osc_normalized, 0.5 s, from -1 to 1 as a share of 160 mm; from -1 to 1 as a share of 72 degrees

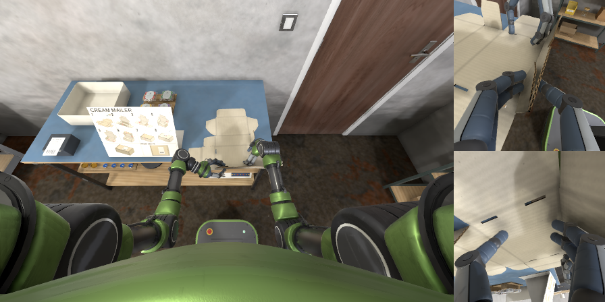R 522 -121 834, 2 37 -93, -97 23 7, 70, tips 0 -44 145, 12 44 147, -12 42 147. L 445 23 844, 29 -80 -53, -94 -34 0, 12, tips 0 14 146, 12 -14 146, -12 -15 147. Base. Head 0 62. Camera 97 0 1696, 47 0 -88, 0 -100 0

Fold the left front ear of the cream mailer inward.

[0.369, 0.420, 0.036, 0.006, -0.019, 0.038, -0.12, 0.000, 0.000, 0.000, 0.000, 0.000, 0.000, 0.000, 0.000, 0.000, 0.000, 0.000, 0.000, 0.000, 0.000, 0.000, 0.84, 0.000, 0.000, 0.000, 0.000, 0.000, 0.000, 0.000, 0.000, 0.000, 0.000, 0.000, 0.000, 0.000, 0.000]
